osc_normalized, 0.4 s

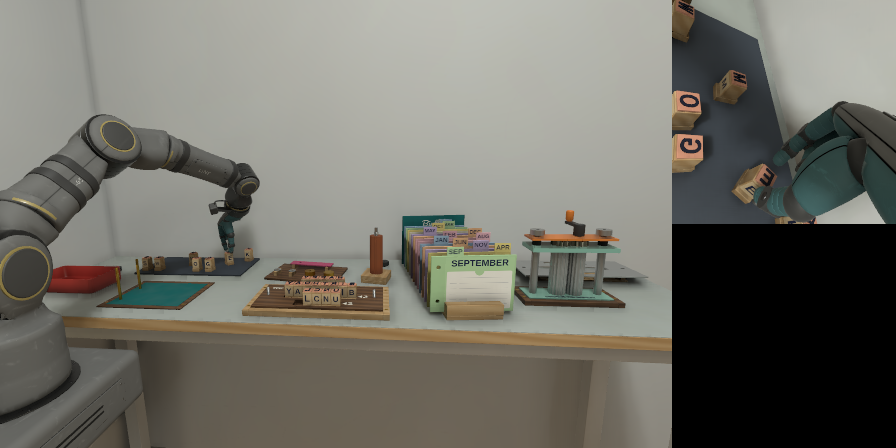R 613 -62 53, 0 0 -100, 72 69 0, 13, tips 13 21 104, 13 58 106, 5 36 62. Base. Camera -308 -474 292, 98 12 -18, 12 -99 -2

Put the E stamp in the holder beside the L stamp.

[0.001, 0.000, -0.057, 0.000, 0.000, 0.000, 0.66, 0.000, 0.000, 0.000, 0.000, 0.000, 0.000, 0.000, 0.000, 0.000, 0.000, 0.000, 0.000]
